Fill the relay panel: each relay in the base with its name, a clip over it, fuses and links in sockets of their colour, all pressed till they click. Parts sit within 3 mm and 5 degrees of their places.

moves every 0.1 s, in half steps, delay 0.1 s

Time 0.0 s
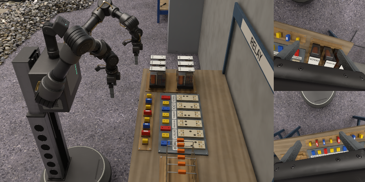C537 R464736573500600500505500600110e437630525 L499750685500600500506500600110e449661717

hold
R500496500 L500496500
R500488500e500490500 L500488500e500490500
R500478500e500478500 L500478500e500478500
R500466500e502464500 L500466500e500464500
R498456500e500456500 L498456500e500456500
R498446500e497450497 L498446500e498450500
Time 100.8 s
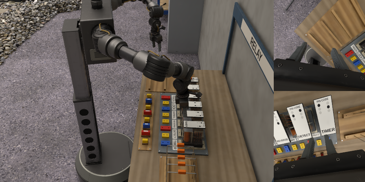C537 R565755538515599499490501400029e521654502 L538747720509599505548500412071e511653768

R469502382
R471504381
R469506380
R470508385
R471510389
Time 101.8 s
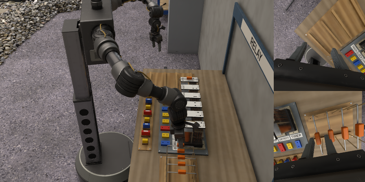C537 R553763491515599499490501400029e492659484 L537747720509599505548500412071e511654768

hold
R502500500
hold
hold
R500500500500500500470
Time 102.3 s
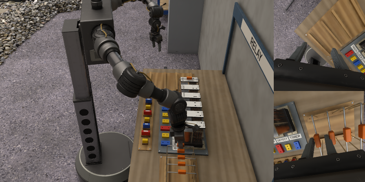C537 R553766491515599499490500400029e494660485 L537747720509599505548500412071e511654768

hold
hold
hold
hold
hold
R500486500
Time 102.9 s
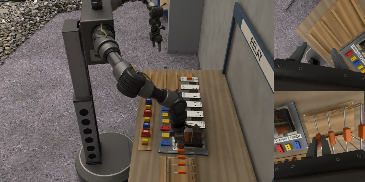C537 R553766491515599499490500400012e494660485 L538747720509599505548500412071e511654768

R500460502
R501428504
R500402508
R504388519
R510384531
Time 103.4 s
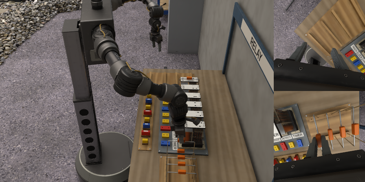C537 R553754491515599499490500400012e489657483 L538747720509599505548500412071e511654768

R514392548
R521398564
R523412581
R526424594e552454522
R528440603e565446531
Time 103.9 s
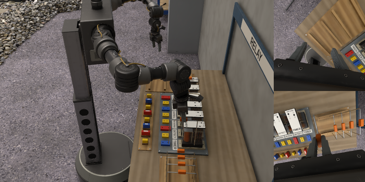C537 R557728503516599499490500400012e490651484 L538747720509599505548500412071e511654768

R531450609e571432540
R531462611e574438547
R532468616e576436556
R532478616e578442564
R531484618e578450571
